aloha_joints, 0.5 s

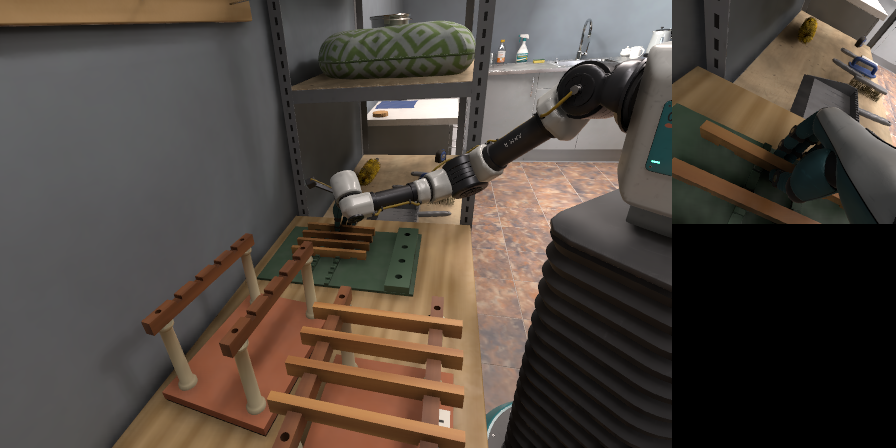R joints 11 46 72 6 -94 124, 344 -679 34, 19 -18 -97, -67 -74 1, 8, tips 15 35 124, 21 58 125, 4 58 126, -13 57 122, -28 56 110. Torso joints 353. Base. Camera 747 239 583, -35 -81 -47, -90 44 -9
[0.193, 0.798, 1.256, 0.097, -1.638, 2.166, 0.08, 0.015, 0.035, 0.124, 0.021, 0.058, 0.125, 0.004, 0.058, 0.126, -0.013, 0.057, 0.122, -0.028, 0.056, 0.110, 0.353, 0.000, 0.000, 0.000]

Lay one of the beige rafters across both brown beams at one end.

[0.188, 0.849, 1.343, 0.150, -1.723, 2.170, 0.00, 0.016, 0.044, 0.121, 0.020, 0.054, 0.124, 0.005, 0.054, 0.125, -0.013, 0.056, 0.121, -0.028, 0.055, 0.109, 0.353, 0.000, 0.000, 0.000]
